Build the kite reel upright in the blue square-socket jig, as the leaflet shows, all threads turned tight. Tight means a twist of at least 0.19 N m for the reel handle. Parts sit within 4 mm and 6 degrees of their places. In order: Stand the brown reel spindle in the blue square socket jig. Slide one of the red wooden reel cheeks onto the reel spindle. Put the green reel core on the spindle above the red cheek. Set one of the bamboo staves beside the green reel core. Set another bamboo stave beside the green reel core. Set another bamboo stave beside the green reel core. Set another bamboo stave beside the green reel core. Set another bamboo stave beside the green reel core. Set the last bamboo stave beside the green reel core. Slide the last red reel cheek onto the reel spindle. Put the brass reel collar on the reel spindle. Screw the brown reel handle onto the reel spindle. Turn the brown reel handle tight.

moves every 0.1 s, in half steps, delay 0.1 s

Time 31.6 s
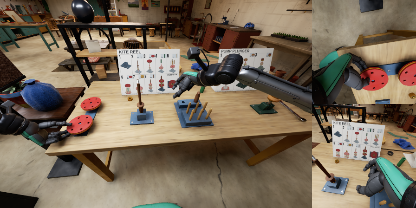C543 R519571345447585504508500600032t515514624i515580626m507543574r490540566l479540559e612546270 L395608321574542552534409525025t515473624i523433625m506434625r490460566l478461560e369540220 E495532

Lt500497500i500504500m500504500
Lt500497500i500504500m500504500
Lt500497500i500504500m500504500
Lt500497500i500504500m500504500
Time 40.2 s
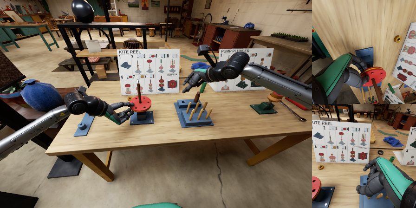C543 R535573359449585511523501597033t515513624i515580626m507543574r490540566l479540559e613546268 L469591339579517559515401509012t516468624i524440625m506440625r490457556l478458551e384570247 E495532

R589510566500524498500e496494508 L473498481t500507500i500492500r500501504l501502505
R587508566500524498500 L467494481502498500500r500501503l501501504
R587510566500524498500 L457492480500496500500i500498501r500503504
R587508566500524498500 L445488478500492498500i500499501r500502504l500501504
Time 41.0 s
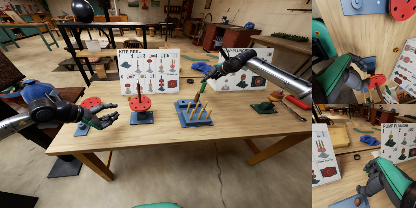C543 R572577390458586527555501583033t515513624i515580626m507543574r490540566l479540559e606547277 L448586329573516566513401509031t515476624i524430626m506430625r490461564l478461559e371550226 E495532

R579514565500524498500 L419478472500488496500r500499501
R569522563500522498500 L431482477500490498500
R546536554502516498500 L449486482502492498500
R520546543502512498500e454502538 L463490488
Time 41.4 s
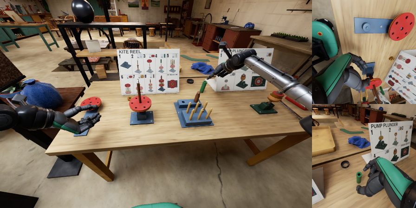C543 R587581404463587532567501575033t515513624i515580626m507543574r490540566l479540559e596547286 L432582323568514572510401510031t515476624i524430626m506429625r490460566l478461559e369528215 E495532

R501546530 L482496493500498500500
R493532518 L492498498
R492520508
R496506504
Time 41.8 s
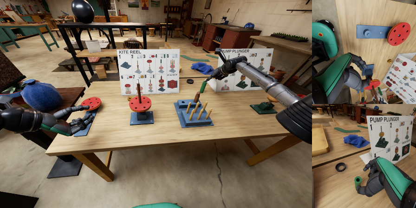C543 R588589409464587534569500572033t515513624i515580626m507543574r490540566l479540559e591548289 L429581322566514574510401510031t515476624i524430626m506429625r490460566l478461559e370525214 E495532

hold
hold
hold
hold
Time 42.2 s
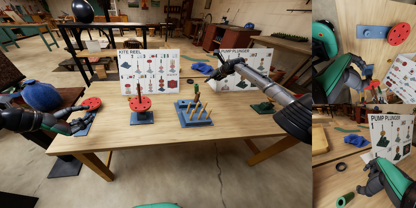C543 R587590410465587534569500572033t515513624i515580626m507543574r490540566l479540559e590549290 L429581322566514573510401510031t516476624i524430626m506429625r490460566l478461559e370525214 E495532

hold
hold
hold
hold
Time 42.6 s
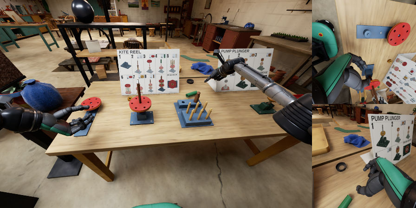C543 R587590410465587534569500572033t515513624i515580626m507543574r490540566l479540559e590549290 L429581322566514573510401510031t516476624i524430626m506429625r490460566l478461559e370525214 E495532

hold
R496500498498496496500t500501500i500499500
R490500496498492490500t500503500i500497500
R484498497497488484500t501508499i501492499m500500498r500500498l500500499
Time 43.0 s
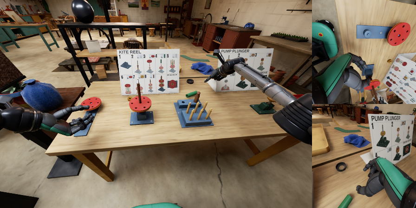C543 R587590410466588533568499573033t515514624i515580626m507543574r490540566l479540559e590549290 L429581322566514573510401510031t515476624i524430626m506429625r490460566l478461559e370525214 E495532

R482500495497484480500t500502500i500498500m499500500r501500500l500499501
R476498493495480476500t500499500i500502500r500500501
R474500491495478470500r500500501
R472500493495476470500m500500501
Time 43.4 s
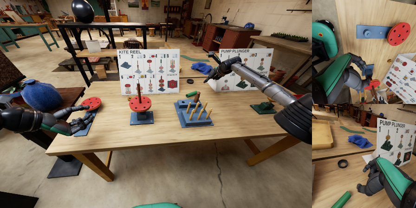C543 R584590408474592529560492579028t515517624i515577625m506543574r490540566l478539560e591549289 L429581322566514573510401510031t515476624i524430626m506429625r490460566l478461559e370525214 E495532

R472500493495476470500
R472500491495476470500
R472500491495476470500
R474502491493476470500
